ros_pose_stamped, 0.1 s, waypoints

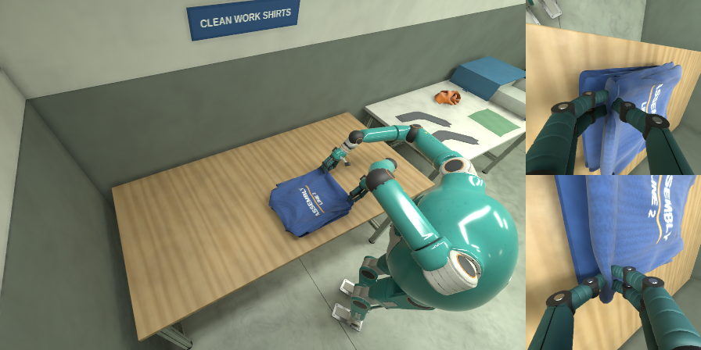R 531 -205 111, 33 48 -81, 41 70 58, 2, tips 0 -16 144, 12 3 146, -12 2 147. L 349 -102 109, 33 47 -82, 42 70 57, 2, tips 0 5 145, 12 -13 146, -12 -13 145. Base. Camera 386 739 1099, 31 -57 -76, -85 -52 4
right_pose: {position: {x: 0.5307, y: -0.2051, z: 0.1112}, orientation: {x: 0.256, y: 0.917, z: 0.288, w: 0.100}}
right_gripper: {position: 0.0018}
right_thumb: {thumb_x: 0.0000, thumb_y: -0.0163, thumb_z: 0.1444}
right_index: {index_x: 0.0115, index_y: 0.0029, index_z: 0.1463}
right_middle: {middle_x: -0.0115, middle_y: 0.0022, middle_z: 0.1466}
left_pose: {position: {x: 0.3494, y: -0.1015, z: 0.1095}, orientation: {x: 0.260, y: 0.917, z: 0.284, w: 0.101}}
left_gripper: {position: 0.0016}
left_thumb: {thumb_x: 0.0000, thumb_y: 0.0055, thumb_z: 0.1445}
left_index: {index_x: 0.0115, index_y: -0.0130, index_z: 0.1457}
left_middle: {middle_x: -0.0115, middle_y: -0.0133, middle_z: 0.1455}
base: {forward: 0.0000, left: 0.0000, turn_left: 0.000}

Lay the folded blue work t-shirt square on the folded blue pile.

right_pose: {position: {x: 0.5288, y: -0.2090, z: 0.0977}, orientation: {x: 0.254, y: 0.914, z: 0.300, w: 0.104}}
right_gripper: {position: 0.0000}
right_thumb: {thumb_x: 0.0000, thumb_y: 0.0110, thumb_z: 0.1302}
right_index: {index_x: 0.0115, index_y: -0.0178, index_z: 0.1341}
right_middle: {middle_x: -0.0115, middle_y: -0.0198, middle_z: 0.1336}
left_pose: {position: {x: 0.3469, y: -0.1041, z: 0.0965}, orientation: {x: 0.259, y: 0.913, z: 0.297, w: 0.105}}
left_gripper: {position: 0.0000}
left_thumb: {thumb_x: 0.0000, thumb_y: -0.0188, thumb_z: 0.1282}
left_index: {index_x: 0.0115, index_y: 0.0073, index_z: 0.1367}
left_middle: {middle_x: -0.0115, middle_y: 0.0054, middle_z: 0.1373}
base: {forward: 0.0001, left: 0.0000, turn_left: 0.000}
